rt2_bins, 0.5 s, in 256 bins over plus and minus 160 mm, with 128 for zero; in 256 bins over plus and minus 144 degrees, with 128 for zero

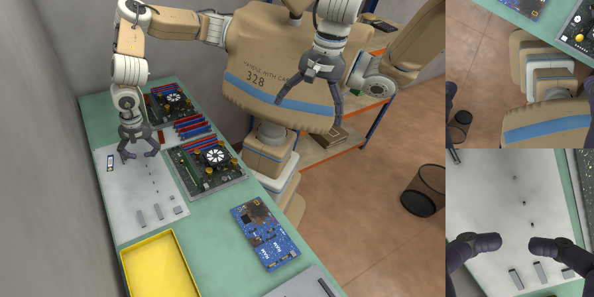R 462 -268 97, 0 1 -100, -60 80 1, 23, tips 0 -25 131, 0 15 126. L 279 153 352, 0 0 -100, 0 -100 0, 126, tips 0 75 146, 0 -74 147. Base. Camera 818 237 719, -61 -35 -71, -53 85 3

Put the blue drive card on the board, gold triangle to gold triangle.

0 137 74 124 128 128 119 183 128 128 128 128 128 128 128 128 128 128 128 128 0 128 128 128 128 128 128 128 128 128
